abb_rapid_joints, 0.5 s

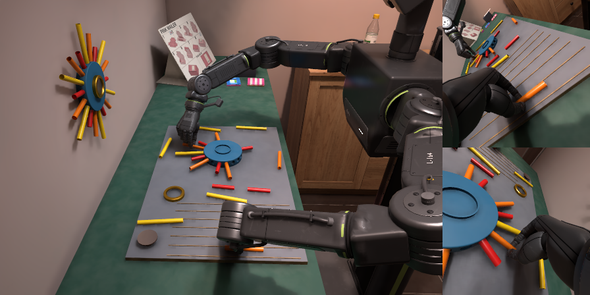R joints 85 37 -100 74 116 -47 -44, 600 -129 33, 0 0 -100, 37 93 0, 0, tips 13 30 104, 14 48 106, 6 37 56, -8 35 50, -18 35 45. L joints 94 70 -113 97 128 -58 -81, 448 295 25, 1 0 -100, 0 100 0, 1, tips 13 -29 104, 13 -48 105, 6 -37 59, -8 -34 52, -18 -33 47. Torso joints 646. Base. Camera 480 808 635, 2 -84 -55, -100 -2 0
T_ROB_R: MoveAbsJ [85.3,36.9,-100.2,73.7,115.5,-46.5,-44.2], vmax, fine, tool0;
T_ROB_R: g_MoveTo 0.0;
T_ROB_R: Set_thumb [12.8,30.0,104.4];
T_ROB_R: Set_index [13.7,47.9,105.7];
T_ROB_R: Set_middle [5.6,37.0,56.0];
T_ROB_R: Set_ring [-8.2,35.0,49.7];
T_ROB_R: Set_little [-18.0,34.6,44.7];
T_ROB_L: MoveAbsJ [93.6,70.2,-113.3,97.2,127.7,-57.8,-81.1], vmax, fine, tool0;
T_ROB_L: g_MoveTo 0.7;
T_ROB_L: Set_thumb [12.9,-29.1,104.2];
T_ROB_L: Set_index [13.4,-48.0,105.5];
T_ROB_L: Set_middle [5.6,-36.7,58.6];
T_ROB_L: Set_ring [-8.5,-33.8,52.2];
T_ROB_L: Set_little [-17.6,-32.8,47.0];
Set_torso [646.5];
Set_base [0.0,0.0,0.0];

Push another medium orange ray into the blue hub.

T_ROB_R: MoveAbsJ [85.9,38.0,-101.1,77.2,114.1,-45.2,-41.5], vmax, fine, tool0;
T_ROB_R: g_MoveTo 0.1;
T_ROB_R: Set_thumb [13.4,35.6,102.9];
T_ROB_R: Set_index [14.2,41.8,103.2];
T_ROB_R: Set_middle [5.6,37.0,56.2];
T_ROB_R: Set_ring [-8.3,35.1,49.6];
T_ROB_R: Set_little [-17.8,34.6,44.6];
T_ROB_L: MoveAbsJ [93.7,70.2,-113.3,97.2,127.6,-57.9,-80.9], vmax, fine, tool0;
T_ROB_L: g_MoveTo 0.1;
T_ROB_L: Set_thumb [13.7,-33.8,103.1];
T_ROB_L: Set_index [14.3,-42.6,104.0];
T_ROB_L: Set_middle [5.7,-36.7,56.0];
T_ROB_L: Set_ring [-8.5,-33.8,50.8];
T_ROB_L: Set_little [-17.7,-34.3,45.2];
Set_base [-0.1,0.1,0.0];
